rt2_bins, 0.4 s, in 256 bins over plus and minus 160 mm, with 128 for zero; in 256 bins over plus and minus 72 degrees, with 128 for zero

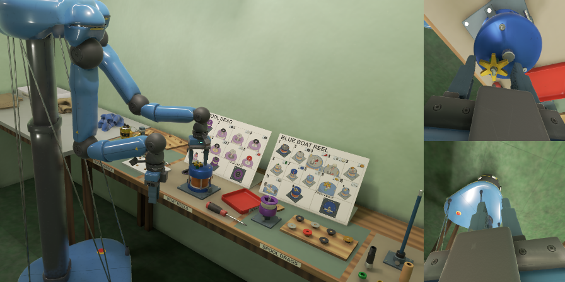R 317 -378 130, 0 0 -100, -35 -94 0, 24. L 533 -111 149, 0 0 -100, 100 -2 0, 56. Base. Camera 210 -1619 862, 23 90 -36, 97 -21 8

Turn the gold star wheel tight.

0 128 128 128 128 128 128 190 128 128 128 128 128 143 151 128 128 128
